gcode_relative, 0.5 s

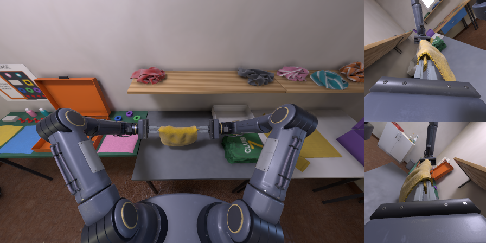R 492 -86 214, 0 100 -7, 67 6 74, 7. L 492 130 213, 1 -100 -7, -67 5 -74, 9. Base. Head 0 48. Camera 53 0 774, 67 0 -74, 0 -100 0

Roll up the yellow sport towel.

T1 G91 G1 X0.0 Y0.0 Z0.0 A0.0 B0.0 C0.0 S4.0
T2 G91 G1 X0.0 Y0.0 Z0.0 A0.0 B0.0 C0.0 S4.4
